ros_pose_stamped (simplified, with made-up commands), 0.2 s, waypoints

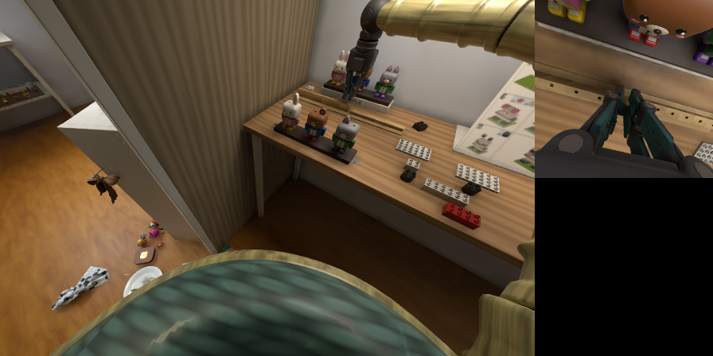R 903 -113 831, 0 -1 -100, -40 -92 1, 11. Base. Head 15 50. Camera 125 20 1158, 62 17 -77, 26 -97 0
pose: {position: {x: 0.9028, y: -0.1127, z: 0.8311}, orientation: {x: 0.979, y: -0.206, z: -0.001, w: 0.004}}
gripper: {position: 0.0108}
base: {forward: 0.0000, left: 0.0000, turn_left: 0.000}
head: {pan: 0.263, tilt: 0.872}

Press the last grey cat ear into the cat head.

pose: {position: {x: 0.8957, y: -0.1128, z: 0.8457}, orientation: {x: 0.977, y: -0.214, z: -0.001, w: 0.004}}
gripper: {position: 0.0000}
